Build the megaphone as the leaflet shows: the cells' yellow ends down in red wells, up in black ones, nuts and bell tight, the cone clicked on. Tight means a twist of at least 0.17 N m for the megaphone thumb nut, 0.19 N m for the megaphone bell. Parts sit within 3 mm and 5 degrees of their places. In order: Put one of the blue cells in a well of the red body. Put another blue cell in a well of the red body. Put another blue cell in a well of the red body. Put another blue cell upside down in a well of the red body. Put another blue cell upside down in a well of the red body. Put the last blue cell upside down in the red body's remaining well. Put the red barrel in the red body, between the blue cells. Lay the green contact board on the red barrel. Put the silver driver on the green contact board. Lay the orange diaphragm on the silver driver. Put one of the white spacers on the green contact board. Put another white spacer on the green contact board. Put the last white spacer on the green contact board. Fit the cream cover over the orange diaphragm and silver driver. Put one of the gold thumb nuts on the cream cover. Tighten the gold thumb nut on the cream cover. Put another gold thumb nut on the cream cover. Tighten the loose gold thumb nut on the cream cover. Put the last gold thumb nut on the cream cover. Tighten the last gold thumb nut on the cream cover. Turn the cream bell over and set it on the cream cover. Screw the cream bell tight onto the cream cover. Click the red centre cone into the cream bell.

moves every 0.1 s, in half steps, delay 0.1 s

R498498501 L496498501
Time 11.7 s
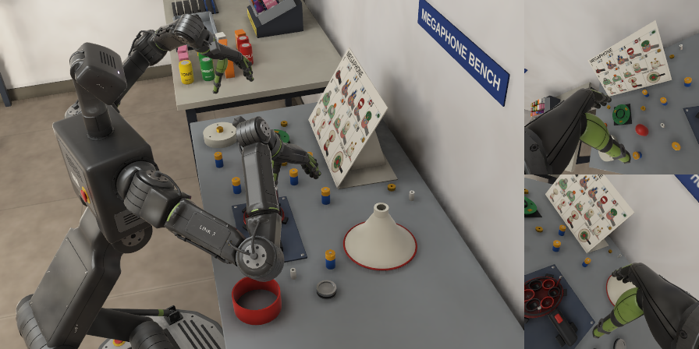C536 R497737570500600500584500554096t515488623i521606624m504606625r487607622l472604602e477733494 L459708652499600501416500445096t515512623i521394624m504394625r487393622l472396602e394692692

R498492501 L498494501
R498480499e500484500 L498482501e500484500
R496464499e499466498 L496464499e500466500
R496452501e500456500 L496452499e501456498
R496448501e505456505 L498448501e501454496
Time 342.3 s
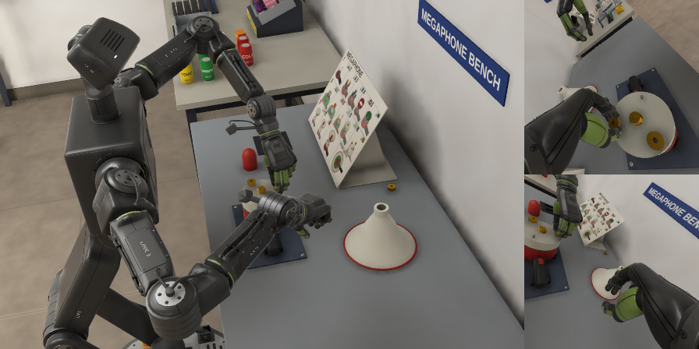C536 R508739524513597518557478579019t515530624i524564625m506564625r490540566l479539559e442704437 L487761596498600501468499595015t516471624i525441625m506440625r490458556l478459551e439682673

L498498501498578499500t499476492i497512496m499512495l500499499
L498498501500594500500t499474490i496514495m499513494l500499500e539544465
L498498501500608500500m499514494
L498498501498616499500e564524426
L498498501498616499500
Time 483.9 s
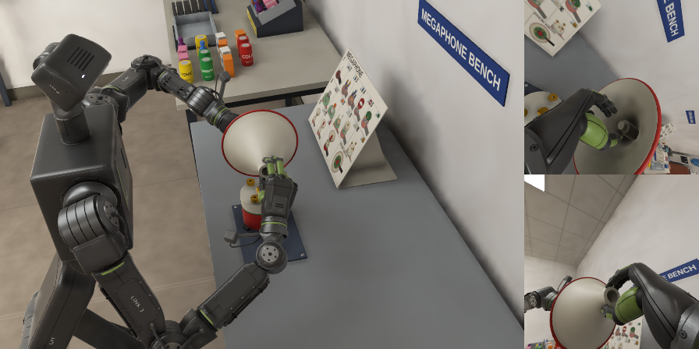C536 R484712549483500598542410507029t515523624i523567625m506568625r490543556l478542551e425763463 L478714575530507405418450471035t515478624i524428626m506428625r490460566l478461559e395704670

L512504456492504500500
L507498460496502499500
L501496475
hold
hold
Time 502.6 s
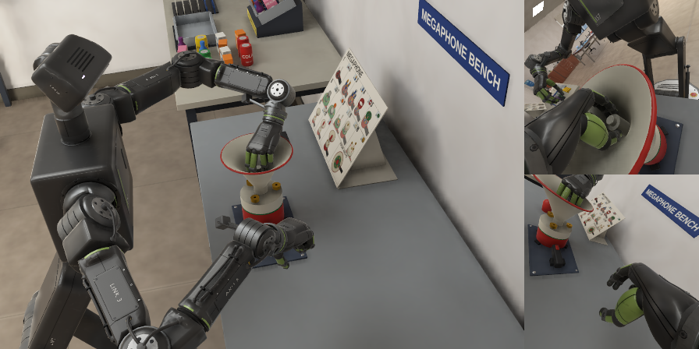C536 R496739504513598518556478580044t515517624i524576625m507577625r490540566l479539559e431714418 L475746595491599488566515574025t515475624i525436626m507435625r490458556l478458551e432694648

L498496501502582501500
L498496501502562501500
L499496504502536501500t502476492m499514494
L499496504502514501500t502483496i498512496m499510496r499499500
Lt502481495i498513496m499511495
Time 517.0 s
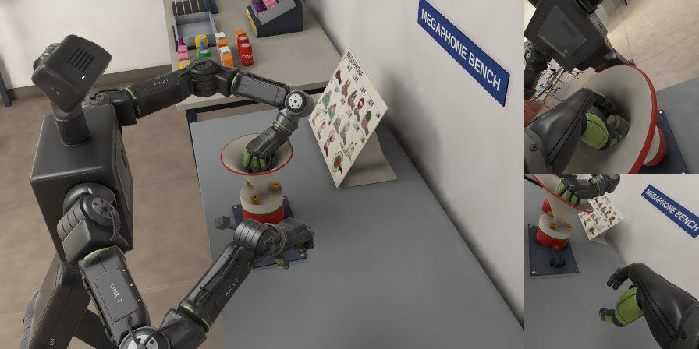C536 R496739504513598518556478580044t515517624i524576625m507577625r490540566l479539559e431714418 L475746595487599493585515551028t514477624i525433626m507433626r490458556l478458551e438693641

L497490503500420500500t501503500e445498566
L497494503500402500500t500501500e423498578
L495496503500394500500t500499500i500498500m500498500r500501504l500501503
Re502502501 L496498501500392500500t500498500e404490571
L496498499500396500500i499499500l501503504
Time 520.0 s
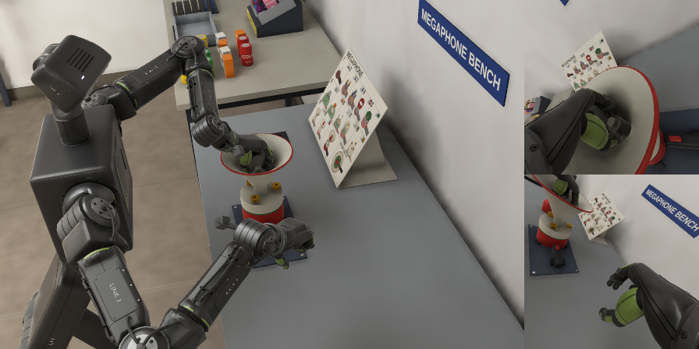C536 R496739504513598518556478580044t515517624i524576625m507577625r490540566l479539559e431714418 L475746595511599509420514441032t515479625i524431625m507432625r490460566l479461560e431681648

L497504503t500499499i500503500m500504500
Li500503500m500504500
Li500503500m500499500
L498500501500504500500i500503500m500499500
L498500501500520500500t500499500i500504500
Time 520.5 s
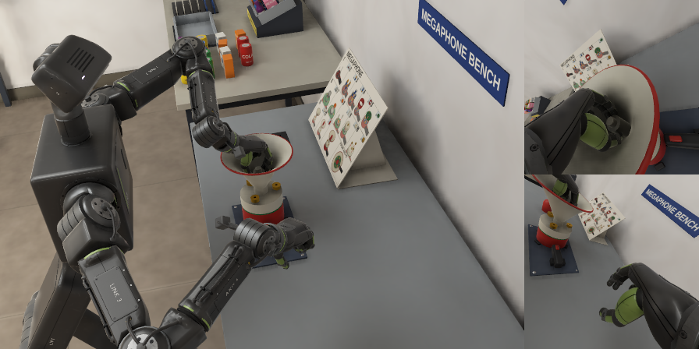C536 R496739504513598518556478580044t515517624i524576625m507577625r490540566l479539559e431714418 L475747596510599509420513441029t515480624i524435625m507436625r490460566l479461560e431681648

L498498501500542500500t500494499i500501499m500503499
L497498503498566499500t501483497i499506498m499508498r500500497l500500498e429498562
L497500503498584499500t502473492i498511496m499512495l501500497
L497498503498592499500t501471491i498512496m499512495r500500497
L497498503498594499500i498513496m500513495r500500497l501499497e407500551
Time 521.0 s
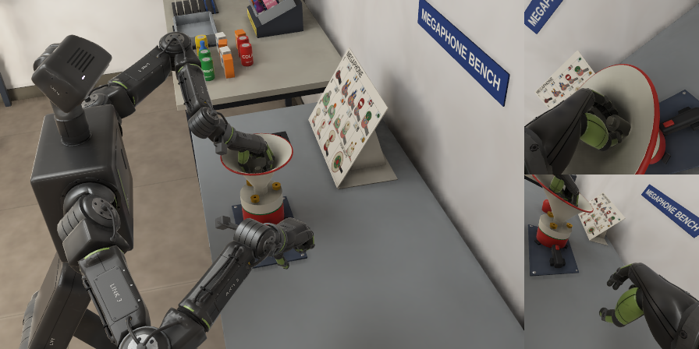C536 R496739504513598518556478580044t515517624i524576625m507577625r490540566l479539559e431714418 L475747595512599502401512492025t517476624i524436625m506437625r490460563l479461557e412682662

L497498503498582499500t499473492i498514496r500500497
L497498503498564499500r500500497l500500498e464478511
L498498501498552499500m500514494r500500497l500500498
L498498501498548499500
L499498504498546499500r500499497l500499498
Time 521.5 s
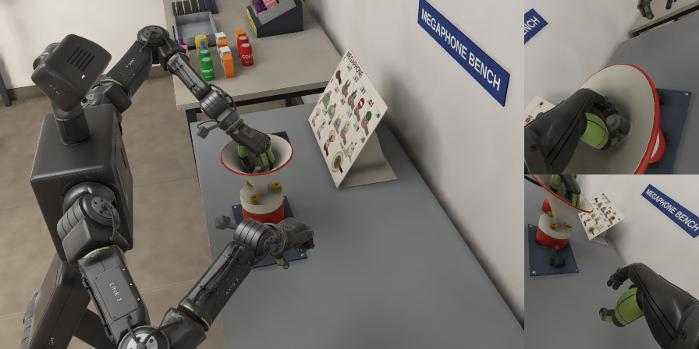C536 R496739504513598518556478580044t515517624i524576625m507577625r490540566l479539559e431714418 L475747595510599494416512553025t516476624i524435625m506436625r490460559l479460554e403677666

L499498504498542499500e502506501
L499498504498542499500e502538507
L499498504500546500500t499474492r499499499l500499499e504556509
L499498504500558500500e518564501
L499498504498566501500e531568494
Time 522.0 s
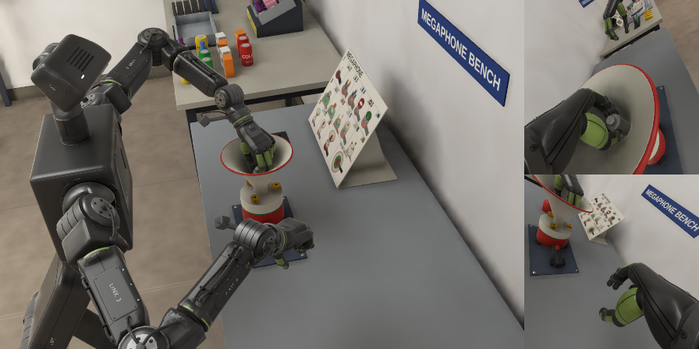C536 R496739504513598518556478580044t515517624i524576625m507577625r490540566l479539559e431714418 L475747595506599489446512583025t517475624i524435625m506436625r490459557l478459552e405686667

L499498504498576501500t498474492r500498499l500500499
L499498504498592499500
L499498504498604499500
L499498502498612501500e605512427
L499498502499610502500
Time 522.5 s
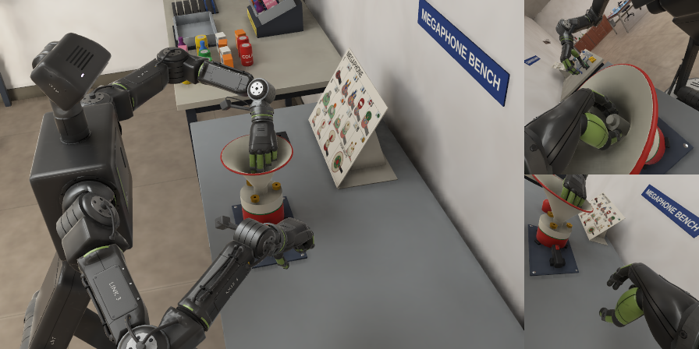C536 R496739504513598518556478580044t515517624i524576625m507577625r490540566l479539559e431713418 L475747595496599486525514596025t515475624i524435626m506435626r490457556l478458551e424695656

L499498502500602500500e587498416
L499498504500586500500
L499496504499568502500e550490439
L499496504501548502500t501476492i497516494m499517492
L499496504502524501500
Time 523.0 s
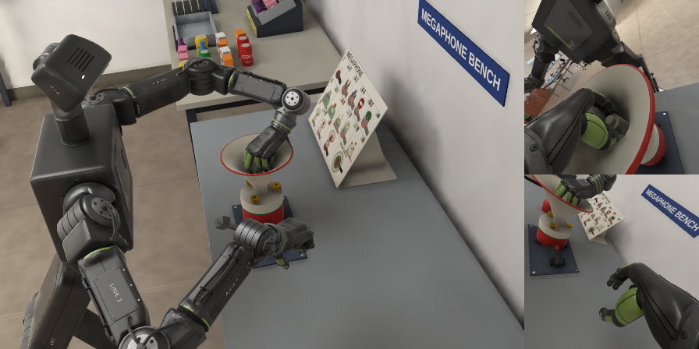C536 R496739504513598518556478580044t515517624i524576625m507577625r490540566l479539559e431714418 L475747595487599492586516549025t513475624i524435625m506435626r490457556l478458551e440694639

hold
hold
hold
L499494504500494500500t501483496i499510497m500511496
L499492504500484500500t500496499i500502499m500503499
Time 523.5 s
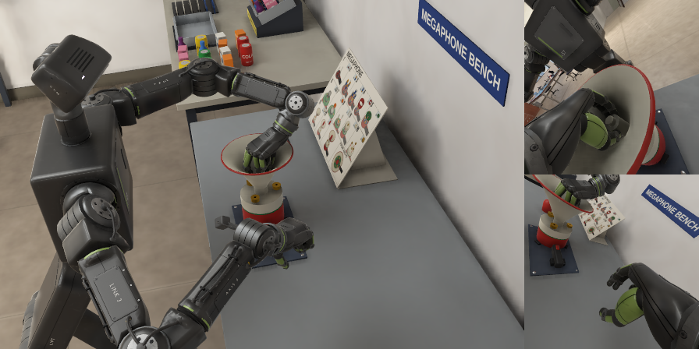C536 R496739504513598518556478580044t515517624i524576625m507577625r490540566l479539559e431714418 L475747595487599493588515545025t513475624i524435625m506435626r490457556l478458551e440694639

L499488504502464501500t500502500i500498500m500499500
L497484503502444501500t501503500i499496500m500497500e468494543
Re502496501 L497486503500420500500t501504500m500498499e445492564
L498492501500402500500t500502500e425498577
L496496501499394502500e411498577
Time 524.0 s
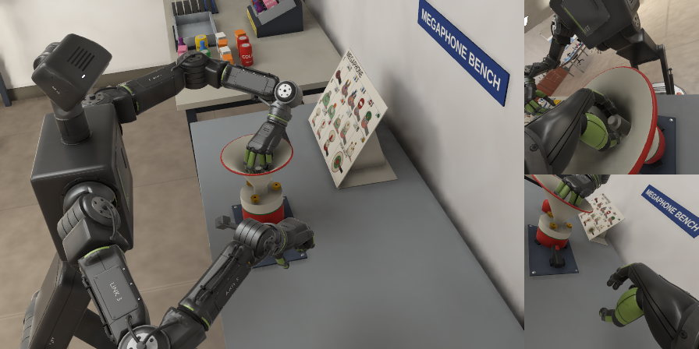C536 R496739504513598518556478580044t515517624i524576625m507577625r490540566l479539559e431713418 L475745595493599489548513587033t513479624i523430625m506430626r490457556l478458551e428693653

L496494501498394501500
L496496501500396500500e407488560
Re501508502 L496498501500400500500
L496498499498416499500e436472528
L497498497498432499500
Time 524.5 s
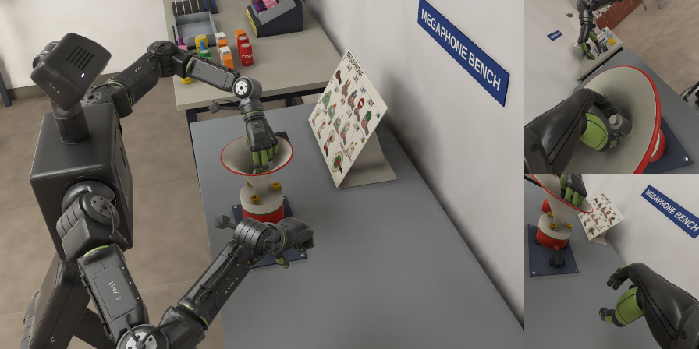C536 R496739504513598518556478580044t515517624i524576625m507577625r490540566l479539559e431714418 L475746595504599488461513591033t513479624i523430625m506431626r490457556l478458551e406688666

L498496499500440500500e476462506
L496498499500444500500m500499500
L496498499498448499500t501500500i500499500m500498500r500501502l500501501e489486501
L496498499500450500500
L496498499500446500500t501499500r500503504l501502505
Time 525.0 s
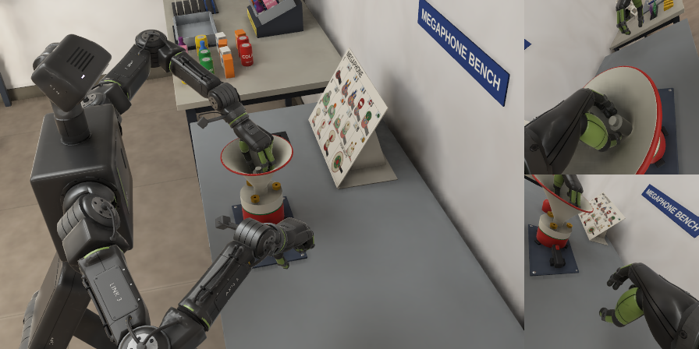C536 R496739504513598518556478580044t515517624i524576625m507577625r490540566l479539559e431714418 L475746595509599492421512560034t514479624i523430625m506429626r490458557l478459551e401682668

L498498499500440500500t501499500r500502505l501500504
L500498500500436500500l501501503
L501496498502428501500l500500502
L501498498502412501500m500501500r500500502
L501498498502404499500r500500502l500500502e603496441
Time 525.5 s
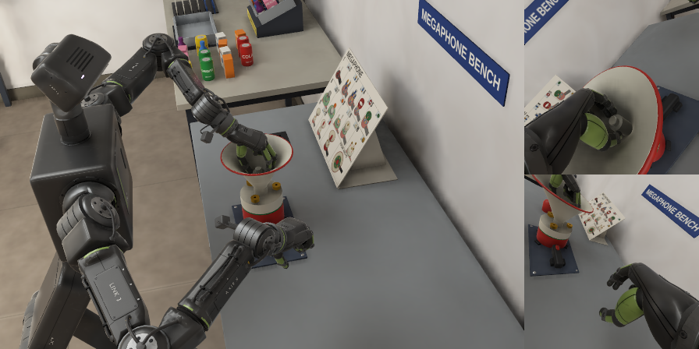C536 R496739504513598518556478580044t515517624i524576625m507577625r490540566l479539559e431714418 L475745596512599500401512499033t514478624i523430625m506429625r490460562l478460556e411685663

L501498498502410499500r500500502
L500498500502426499500t501499501m500499500r500500502l501500502
L498504499502446501500r500500502
L498508501501464502500t502497500e539502465
L497508503501482502500
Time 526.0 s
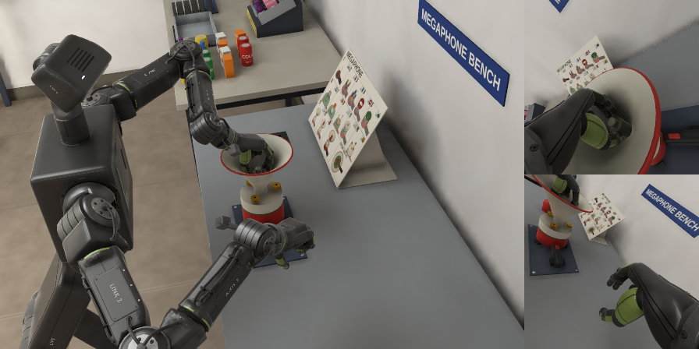C536 R496739504513598518556478580044t515517624i524576625m507577625r490540566l479539559e431714418 L475746595511599508419514443033t514479625i523430625m506430625r490460565l479460559e430685650

Lm500498500
Lt501497500
hold
Lt501499500i500505500m500503501l500501501
L498504506t500499500
L498506506i500505500m500504500
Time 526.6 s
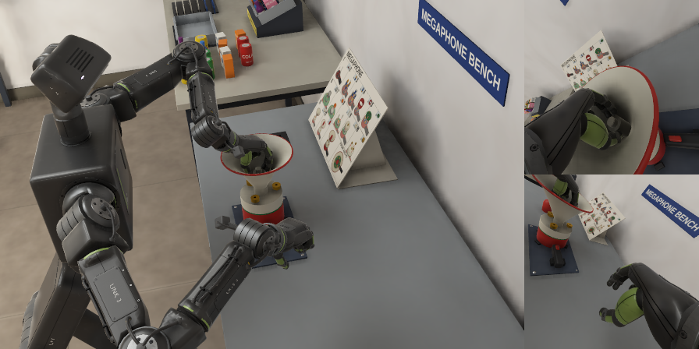C536 R496739504513598518556478580044t515517624i524576625m507577625r490540566l479539559e431714418 L475746596511599509421514441030t515478625i523433625m506433626r490460566l479461560e431685649

L499504504t500499500i500505500m500505500
Li500505500m500505500
Li501500500m500505500
L497502503500506500500t500490498i500504499m500503499l500500499
L495502503500522500500t501478495i499509497m500507497r500500498l501499498
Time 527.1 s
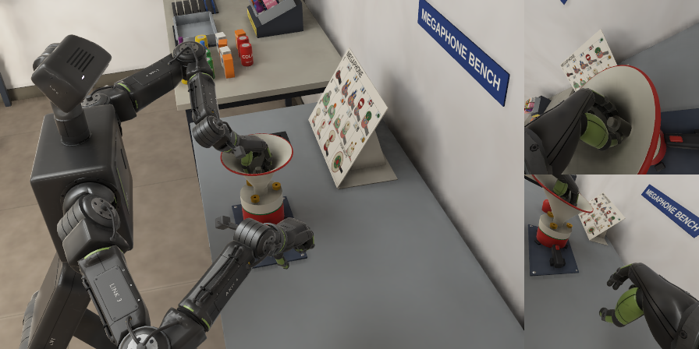C536 R496739504513598518556478580044t515517624i524576625m507577625r490540566l479539559e431714418 L475747596510599509420514442028t515480625i524436626m506437626r490460566l479461560e431686649

L496502501500542500500t502469490i498514495m499511494r500500497l501500497
L497500503500562500500t502469490i497515495m499512494r500500497l501500497e435496555
L497500503498580501500r500500497
L497500503498592501500r500500497l501500497e400500564
L496500505498592499500r500500497
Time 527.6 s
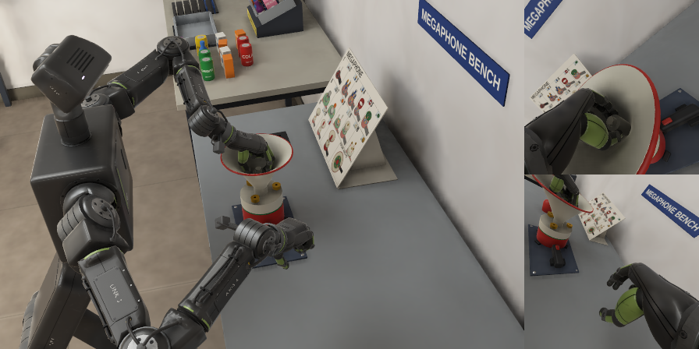C536 R496739504513598518556478580044t515517624i524576625m507577625r490540566l479539559e431714418 L475747595512599501401512498025t516477624i523436626m506437625r490460561l479461555e413685663

L497502503499582498500e431490531
L497502503498572499500t500472491m500513494r500499497l500499498
L497500503498564499500
L497500503498556499500
L496500505498550499500t500472491i498517494r499499498l500499499
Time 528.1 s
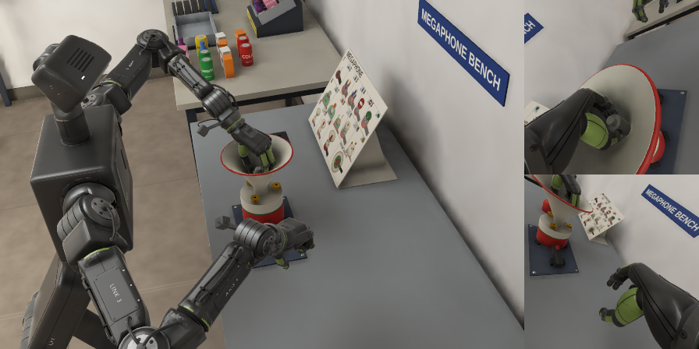C536 R496739504513598518556478580044t515517624i524576625m507577625r490540566l479539559e431714418 L475747595509599492420512559025t516476624i523435626m506437625r490459558l479460552e402681667

L498500506498548499500
L498500506501550498500e510534501
L497500503499552498500t499472491r500498499l500499499
L496500505498548499500
L497498503498540499500
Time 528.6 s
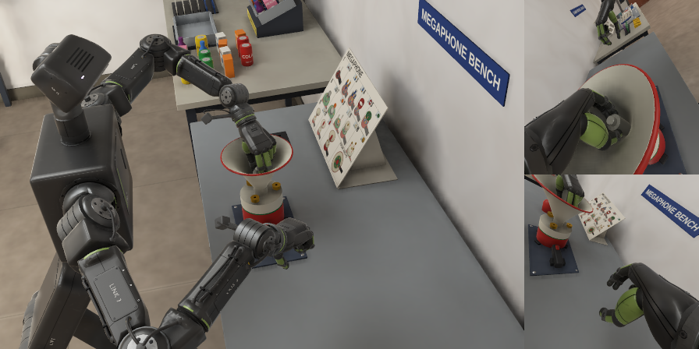C536 R496739504513598518556478580044t515517624i524576625m507577625r490540566l479539559e431714418 L475747595505599488454513588025t515476624i524435626m506436625r490457556l478458551e405687667

L499498504498522499500
hold
L497498503500502500500
hold
hold
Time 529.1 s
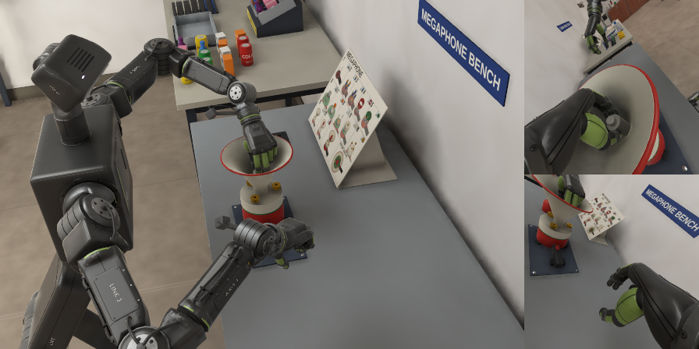C536 R496739504513598518556478580044t515517624i524576625m507577625r490540566l479539559e431714418 L475747595503599487463513592025t514476624i524435626m506436625r490457556l478458551e406689666

L498498506500520500500
L498498506501542498500
L499498504498550499500
L499498504498550499500t502473492e544508477
L498498506498550499500
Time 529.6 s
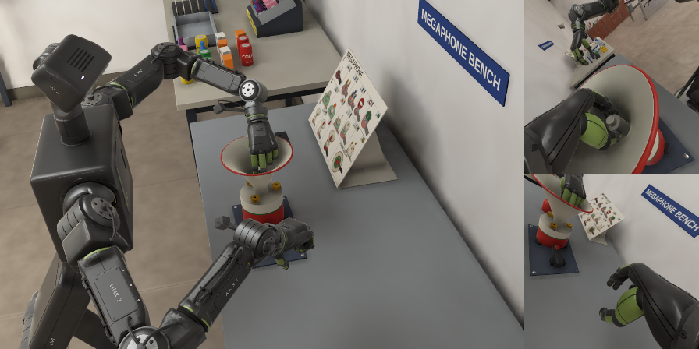C536 R496739504513598518556478580044t515517624i524576625m507577625r490540566l479539559e431714418 L475747595499599486495514599025t515475624i524435626m506436625r490457556l478458551e414691663

L498498506500546500500
L499498504500530500500
hold
hold
L496498505501526498500
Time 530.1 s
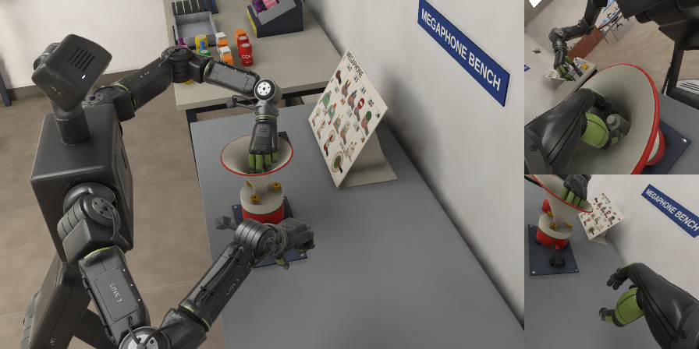C536 R496739504513598518556478580044t515517624i524576625m507577625r490540566l479539559e431714418 L475747595496599486517514598025t518475624i524434626m506436625r490457556l478458551e419692659

L496498505498546499500t497474491i498519493
Re502500501 L497500503498536499500e534500474
hold
L495498505500504500500
L494498507t494474491
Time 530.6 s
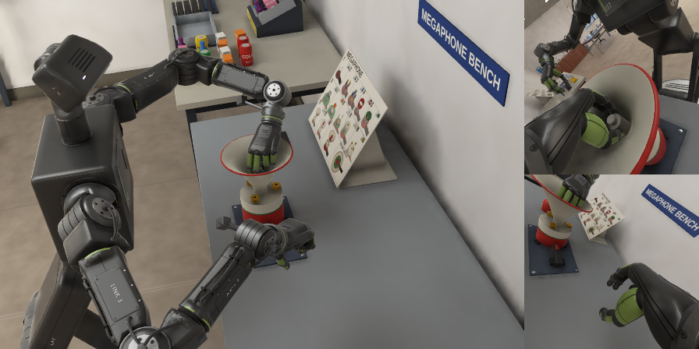C536 R496739504513598518556478580044t515517624i524576625m507577625r490540566l479539559e431713418 L475747595494599487537514592024t519475624i525434626m506437625r490457556l478458551e425692655

L497498503500500500500
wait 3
Lt496478493i497516494m500511495
Lt497491498i499507498m500505498
Lt500501500i500499500m500499500
Lt500503500i500497500m500497500
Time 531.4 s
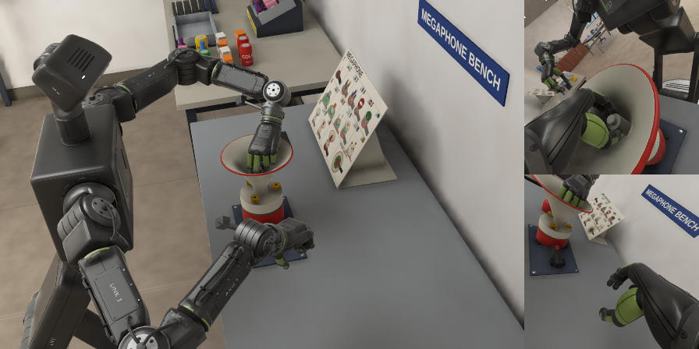C536 R496739504513598518556478580044t515517624i524576625m507577625r490540566l479539559e431713418 L475747595494599487537514592026t519476624i525433626m505436625r490457556l478458551e425692655

Lt500504500i500496500m500496500
hold
Lt500504500m500498500
Lt500504500
Lt500505500
hold
Lt501506500
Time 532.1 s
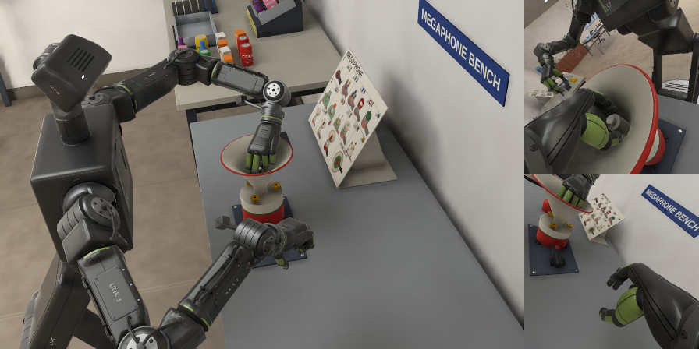C536 R496739504513598518556478580044t515517624i524576625m507577625r490540566l479539559e431713418 L475747595493599487537514592032t518478624i525429626m505432625r490457556l478458551e425692655

L499496504t501507500
L498494506500502500500
L498490506t501507500
L498488506t501508501
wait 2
Lt500505500
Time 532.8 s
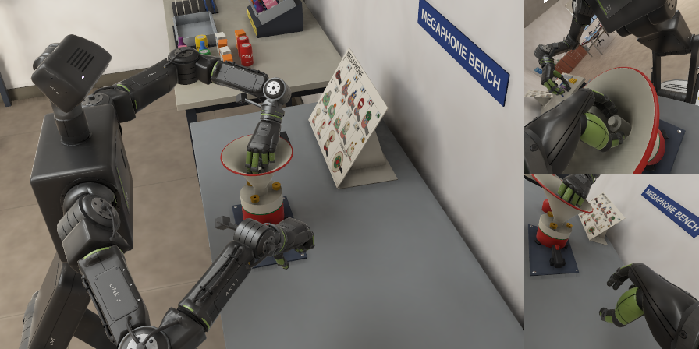C536 R496739504513598518556478580044t515517624i524576625m507577625r490540566l479539559e431713418 L475745595493599488538514591036t519481625i525429626m505431625r490457556l478458551e425692655

hold
Lt496499500i499502499m501500500r500502507l501502506
L499486504t497495499i499504499m501502499r500503510l501503508
L499472502t498487498i499507498m500505498r500502506l500502505
L498458499t500480495i499510498m500509497r500500499l500500499
L498448499t501481495i499508498
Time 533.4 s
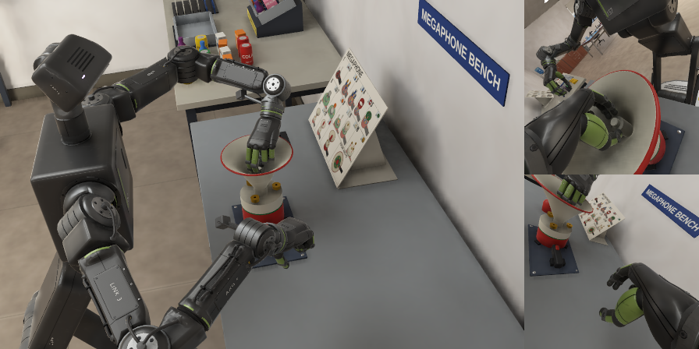C536 R496739504513598518556478580044t515517624i524576625m507577625r490540566l479539559e431713418 L475741595493599487538514591017t516469622i523437624m506437623r490460563l478461557e425690655

L498440499t499507502i500494502m500495502r500500502l500500502e499470498
L498436501i501491502r500501503l501501503
L498440501t499513504r500501503
L499448502r500500502l500500502
L499468502
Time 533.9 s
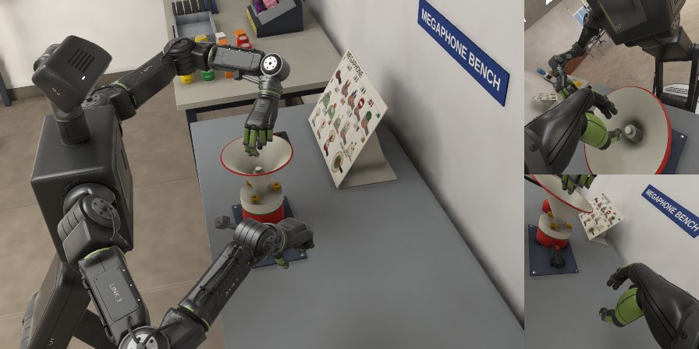C536 R496739504513598518556478580044t515517624i524576625m507577625r490540566l479539559e431714418 L475725595493599487538514591028t515475625i524431625m506432625r490460565l479461559e424683655

hold
hold
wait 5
L498500499
hold
hold
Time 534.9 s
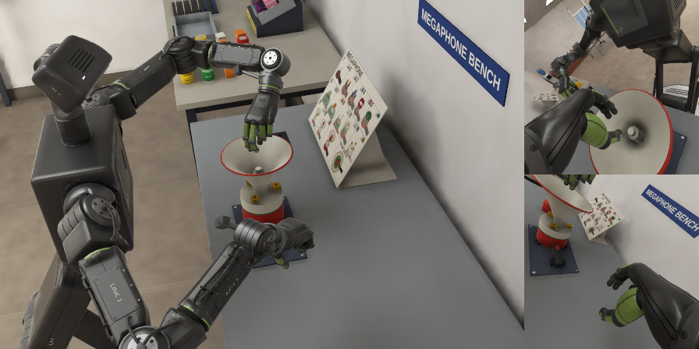C536 R496739504513598518556478580044t515517624i524576625m507577625r490540566l479539559e431714418 L475724595493599487538514591029t515475625i524431625m506432625r490460566l478461560e425683654

hold
L493484527500490500500t500508500i500491500m500491500
L486474558502480499500t500519500i500481500m500480500
L479478594506468500500e432490546
L476490618508458500500e416494550
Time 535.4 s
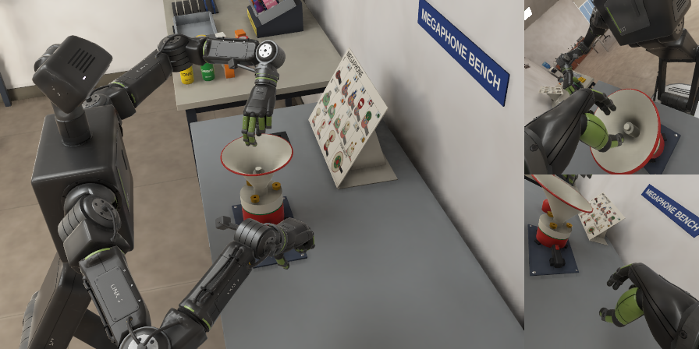C536 R496739504513598518556478580044t515517624i524576625m507577625r490540566l479539559e431713418 L473721607495599489525512596060t515490625i524415625m506415625r490460566l478461560e416682660

L475500630508454500500e411504546
L475510630508454500500e413512538
L476516626508454500500e421514530
L477524622508454500500e432514523
L479542615508458500500
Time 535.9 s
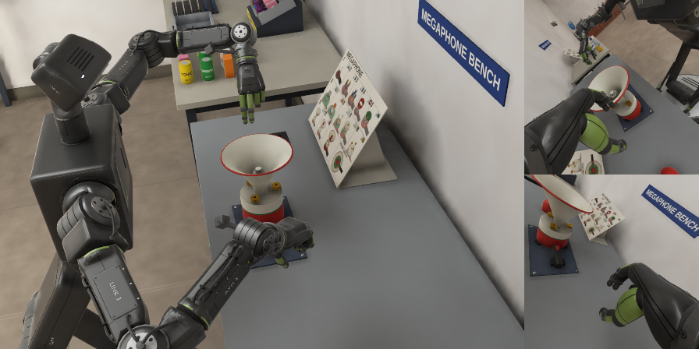C536 R496739504513598518556478580044t515517624i524576625m507577625r490540566l479539559e431713418 L467724641499600494482505598067t515495625i524412625m506412625r490460566l478461560e393685670

L480564604508462500500
L485590579506470500500
L490610551504480499500
L495618528504490499500
L497616510502496499500
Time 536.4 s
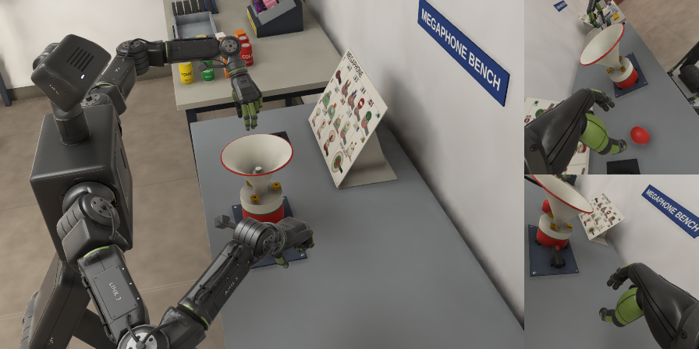C536 R496739504513598518556478580044t515517624i524576625m507577625r490540566l479539559e431714418 L464750661499600499458501591067t515495625i524412625m506412625r490460566l478461560e385692672

L498594499e515516500
L498568499e513508497
L498534499
hold
hold
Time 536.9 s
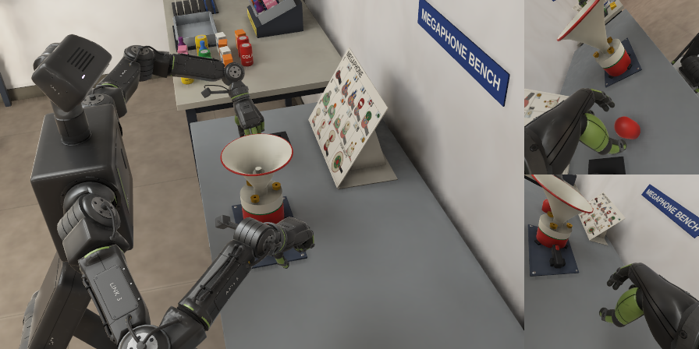C536 R496739504513598518556478580044t515517624i524576625m507577625r490540566l479539559e431714418 L464766661500600499458501591067t515495625i524412625m506412625r490460566l478461560e388695672

L499496498
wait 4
L499496498
hold
hold
hold
Re498490499 L501512498t500496500i500506500m500505500e511494499
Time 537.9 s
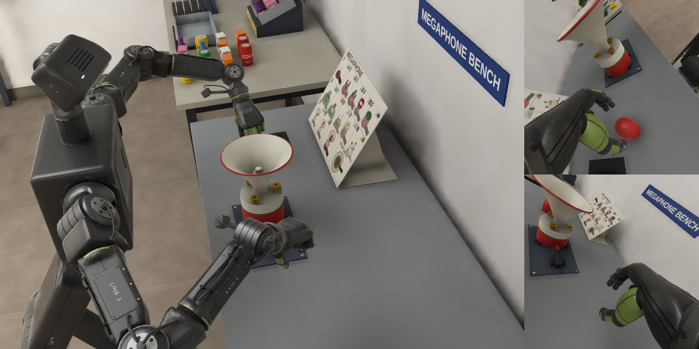C536 R496739504513598518556478580044t515517624i524576625m507577625r490540566l479539559e431714418 L464766661500600499458501591067t515495625i524412625m506412625r490460566l478461560e387695672

L501528498
L501536498t500496500i500505500m500505500
L496538499t500497500i500505500m500505500
L498532499t500496500i500505500m500505500
L498526499i500505500m500505500
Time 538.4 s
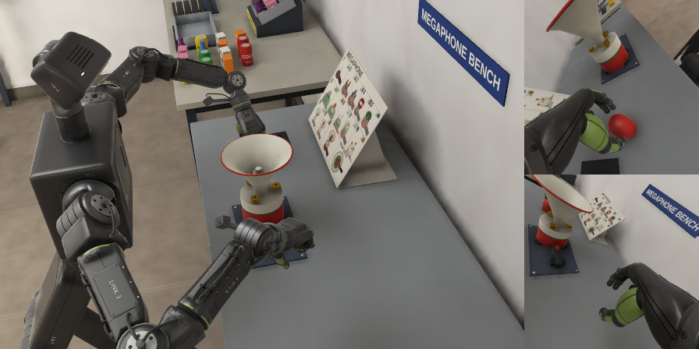C536 R496739504513598518556478580044t515517624i524576625m507577625r490540566l479539559e431712418 L464775661500600499458501591053t515489625i524421625m506420625r490460566l478461560e391697671

L498514499t500496500i500505500m500505500
Lt500496500i500505500m500505500
Lt500496500i500505500m500505500
Lt500500499i500502500m500505500
Li500499500m500505500
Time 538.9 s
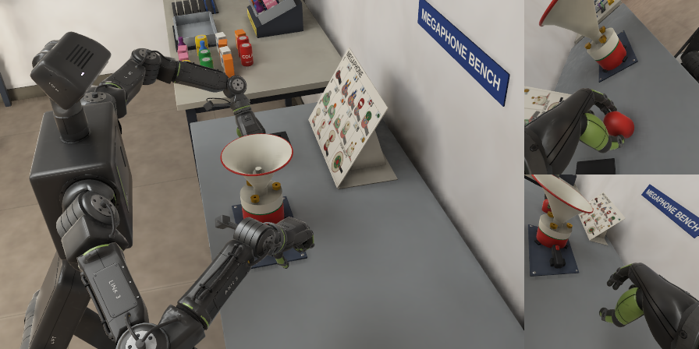C536 R496739504513598518556478580044t515517624i524576625m507577625r490540566l479539559e431712418 L464778661500600499458501591044t515486625i524427625m506427626r490460566l478461560e392698671

Lt500493499i499503499m500502499l501500499
Lt501483498i499507499m500504498r500500498l501500498
Lt501475496i499511498m500508497r500500497l501500497
L499498498t501476496i499512498m500510497r500500497
Lt502476495i499514497m500512496r500500497l501500497
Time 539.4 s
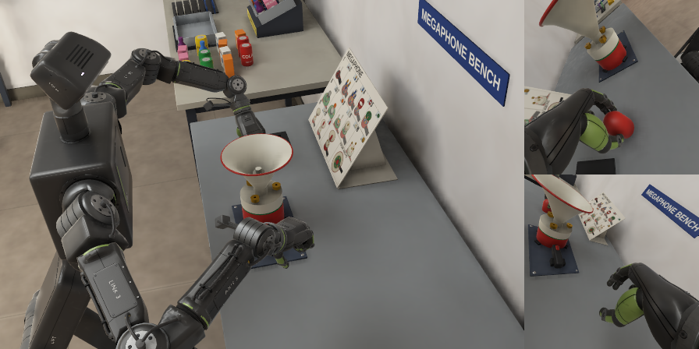C536 R496739504513598518556478580044t515517624i524576625m507577625r490540566l479539559e431712418 L464777661500600499458501591041t515483624i524427625m506427625r490460563l479461557e391698671

L499494498r500500497
L499470498r500500497l500500498
L498440499i498513497r500500497l500500498
L498412499
L497392497r500499497l500499498e478468506
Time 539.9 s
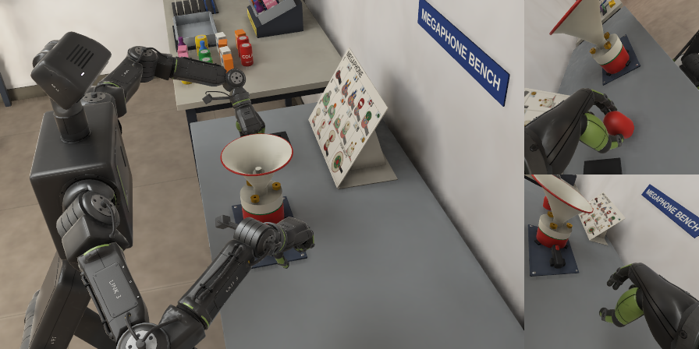C536 R496739504513598518556478580044t515517624i524576625m507577625r490540566l479539559e431712418 L464766661500600499458501591041t515483624i524427625m506428625r491460559l479461554e388695672

L498378493502498501500
L502374486502496501500
L503376472499492502500r499499499l500499499
L506380456499486502500
L510392434500478500500
